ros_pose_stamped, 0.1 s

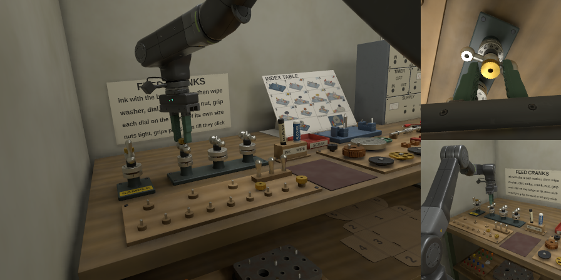R 712 254 979, 0 0 -100, 88 47 0, 31. Camera 19 415 1129, 92 -32 -22, -35 -93 -8
pose: {position: {x: 0.7122, y: 0.2543, z: 0.9789}, orientation: {x: -0.515, y: -0.857, z: 0.002, w: 0.000}}
gripper: {position: 0.0306}

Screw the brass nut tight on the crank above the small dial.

pose: {position: {x: 0.7122, y: 0.2537, z: 0.9787}, orientation: {x: -0.297, y: -0.955, z: 0.002, w: 0.000}}
